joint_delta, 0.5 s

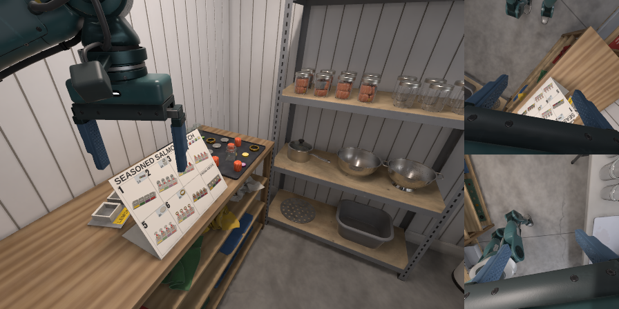R joints 77 140 -43 135 -54 108 -155, 111 -426 438, 0 0 -100, -34 -94 0, 110. L joints 110 39 -75 105 -66 112 -108, 386 154 478, 0 0 -100, 0 100 0, 110. Torso joints 499. Base. Head 3 31. Camera 118 6 652, 86 4 -51, 5 -100 0

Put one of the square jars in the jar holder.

R498498498498498499500500 L500498499497499500499500 B586470500
